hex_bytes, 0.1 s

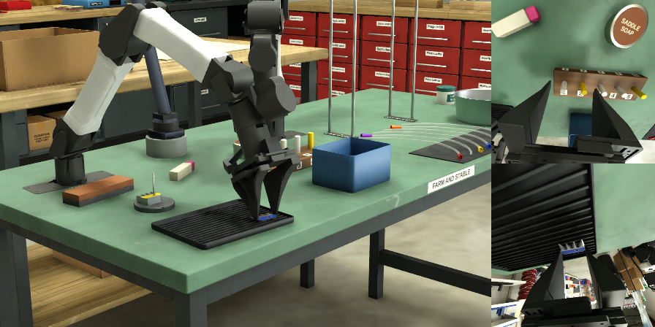R 27 469 1427, 30 87 -40, 81 -1 59, 41. L 5 382 1780, -2 100 4, 77 -1 64, 75. Camera 490, 0 26 97, 100 1 0

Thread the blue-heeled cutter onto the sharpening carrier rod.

8167ED7C980B8207F783D800800800800800800000
